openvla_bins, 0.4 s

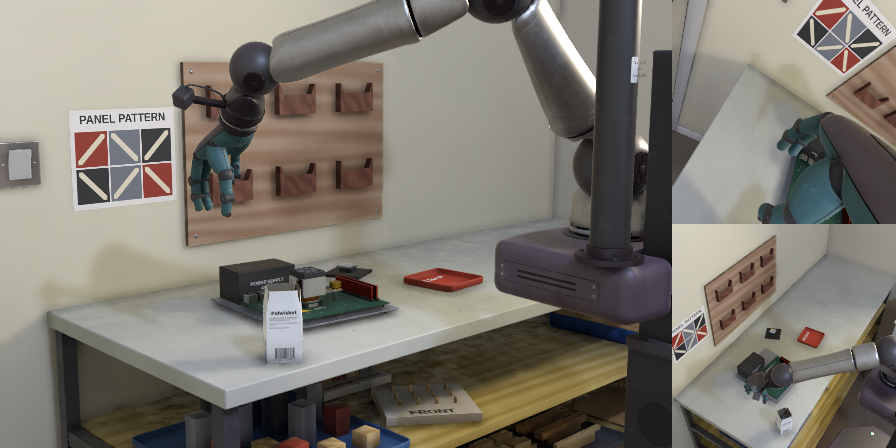R -188 -30 1415, 1 99 17, -56 -14 82, 62, tips 15 8 124, 24 83 126, 6 86 125, -10 40 66, -21 39 60. Base. Camera 445, 0 -99 -17

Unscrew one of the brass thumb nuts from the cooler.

171 141 187 128 137 129 98 128 135 128 128 122 128 129 122 128 128 128 128 128 128 128 128 128 128
